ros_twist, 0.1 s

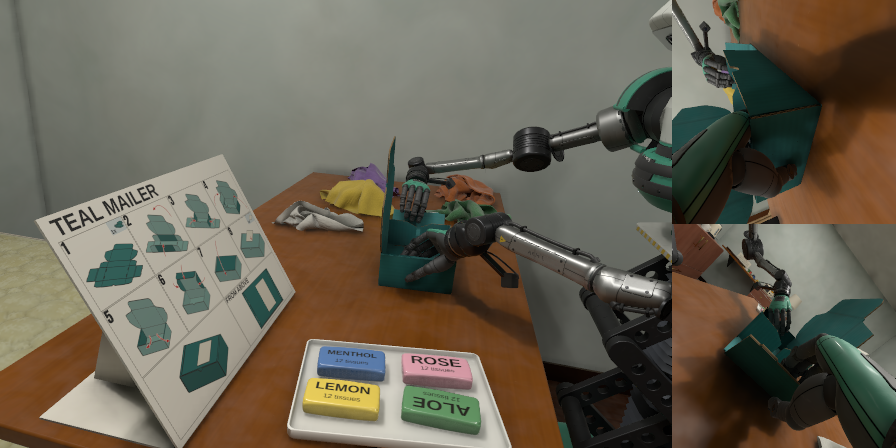R 565 -230 45, 7 60 -80, -20 79 58, 24, tips 15 27 124, 21 66 125, 4 66 125, -13 66 121, -28 69 110. L 537 110 32, 73 2 -68, 5 100 8, 3, tips 16 -39 123, 19 -58 125, 3 -56 125, -12 -53 121, -27 -55 109. Base. Camera 478 1004 434, 23 -92 -32, -96 -26 5

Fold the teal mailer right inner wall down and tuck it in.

right_twist: {linear: {x: -0.003, y: 0.054, z: -0.047}, angular: {x: 0.00, y: 0.00, z: 0.00}}
right_gripper: {position: 0.023}
right_thumb: {thumb_x: 0.000, thumb_y: -0.016, thumb_z: 0.009}
right_index: {index_x: 0.004, index_y: -0.013, index_z: 0.004}
right_middle: {middle_x: 0.000, middle_y: -0.023, middle_z: 0.004}
right_ring: {ring_x: 0.000, ring_y: 0.000, ring_z: 0.000}
right_little: {little_x: 0.000, little_y: 0.000, little_z: 0.000}
left_twist: {linear: {x: 0.000, y: 0.000, z: 0.000}, angular: {x: 0.00, y: 0.00, z: 0.00}}
left_gripper: {position: 0.000}
left_thumb: {thumb_x: 0.000, thumb_y: 0.000, thumb_z: 0.000}
left_index: {index_x: 0.000, index_y: 0.000, index_z: 0.000}
left_middle: {middle_x: 0.000, middle_y: 0.000, middle_z: 0.000}
left_ring: {ring_x: 0.000, ring_y: 0.000, ring_z: 0.000}
left_little: {little_x: 0.000, little_y: 0.000, little_z: 0.000}
cmd_vel: {linear: {x: 0.000, y: 0.000}, angular: {z: 0.00}}
